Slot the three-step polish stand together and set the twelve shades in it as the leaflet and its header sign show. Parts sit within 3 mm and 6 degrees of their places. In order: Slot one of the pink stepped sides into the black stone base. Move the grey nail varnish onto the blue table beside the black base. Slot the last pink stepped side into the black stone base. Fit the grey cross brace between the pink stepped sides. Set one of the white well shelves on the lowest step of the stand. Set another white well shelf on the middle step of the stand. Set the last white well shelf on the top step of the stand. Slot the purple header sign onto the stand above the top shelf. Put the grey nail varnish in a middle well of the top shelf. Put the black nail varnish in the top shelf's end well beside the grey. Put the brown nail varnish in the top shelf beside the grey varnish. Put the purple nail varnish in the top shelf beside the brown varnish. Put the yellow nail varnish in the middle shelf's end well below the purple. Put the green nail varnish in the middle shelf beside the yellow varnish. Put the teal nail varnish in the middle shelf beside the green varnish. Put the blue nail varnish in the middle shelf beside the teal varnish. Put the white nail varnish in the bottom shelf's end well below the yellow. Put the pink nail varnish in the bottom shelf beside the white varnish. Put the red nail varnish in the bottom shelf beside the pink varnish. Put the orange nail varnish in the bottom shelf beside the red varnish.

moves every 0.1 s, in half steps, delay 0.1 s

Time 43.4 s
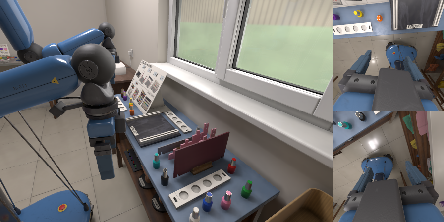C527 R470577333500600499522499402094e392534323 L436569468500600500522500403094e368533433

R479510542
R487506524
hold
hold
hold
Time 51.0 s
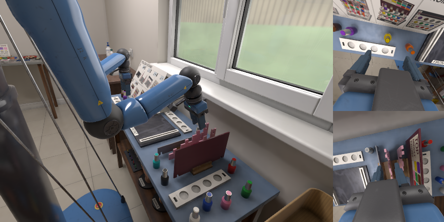C527 R543600405529594516547501412035e466556345 L443602509500600500547500412094e407557439

R500554500
R500542500500500500465
R500524500
R498508500
hold
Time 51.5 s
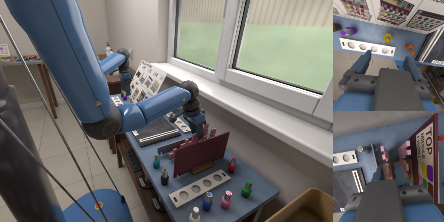C527 R543609405529594516547501412023e465556344 L443602509500600500547500412094e407557439

R500500498
hold
R500500500
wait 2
R500472500
R498444500
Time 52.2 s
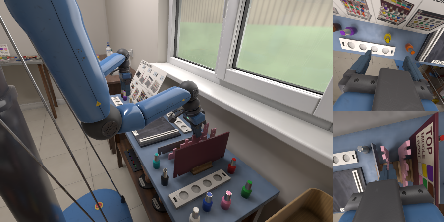C527 R543609405529594516547501412006e465556344 L443602509500600500547500412094e407557439

R492426510500500498500
R483422523500502498500
R467432543
R451448563
R442470575
